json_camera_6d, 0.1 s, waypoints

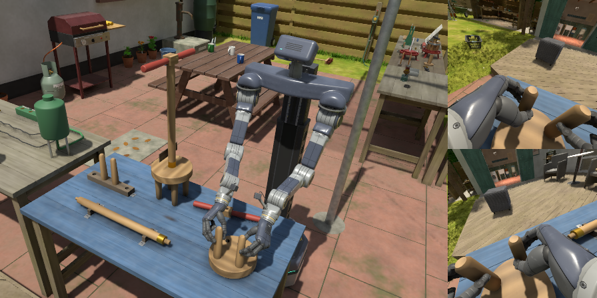R -24 347 1320, 25 94 -23, -91 15 -38, 25, tips 15 25 124, 23 65 126, 6 65 126, -10 43 56, -22 42 51. L 72 377 1283, -75 63 21, -18 -50 85, 24, tips 19 -23 125, 24 -63 126, 6 -63 125, -10 -43 56, -22 -41 51. Base. Camera 1827, 7 -86 -51
{"right": {"position": [-0.024, 0.347, 1.320], "rotation": [0.323, -0.300, -0.897, -0.914, 0.148, -0.379], "gripper": 0.025, "thumb": [0.015, 0.025, 0.124], "index": [0.023, 0.065, 0.126], "middle": [0.006, 0.065, 0.126], "ring": [-0.010, 0.043, 0.056], "little": [-0.022, 0.042, 0.051]}, "left": {"position": [0.072, 0.377, 1.283], "rotation": [-0.639, -0.595, -0.487, -0.183, -0.498, 0.848], "gripper": 0.024, "thumb": [0.019, -0.023, 0.125], "index": [0.024, -0.063, 0.126], "middle": [0.006, -0.063, 0.125], "ring": [-0.010, -0.043, 0.056], "little": [-0.022, -0.041, 0.051]}, "base": [0.000, 0.000, 0.000]}

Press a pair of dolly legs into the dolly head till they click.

{"right": {"position": [-0.024, 0.348, 1.321], "rotation": [0.309, -0.304, -0.901, -0.915, 0.161, -0.369], "gripper": 0.010, "thumb": [0.018, 0.041, 0.120], "index": [0.022, 0.054, 0.123], "middle": [0.006, 0.057, 0.123], "ring": [-0.011, 0.042, 0.056], "little": [-0.021, 0.041, 0.051]}, "left": {"position": [0.071, 0.373, 1.281], "rotation": [-0.635, -0.602, -0.485, -0.179, -0.496, 0.850], "gripper": 0.010, "thumb": [0.021, -0.043, 0.119], "index": [0.022, -0.054, 0.123], "middle": [0.006, -0.054, 0.122], "ring": [-0.010, -0.043, 0.055], "little": [-0.021, -0.041, 0.051]}, "base": [0.000, 0.000, 0.000]}
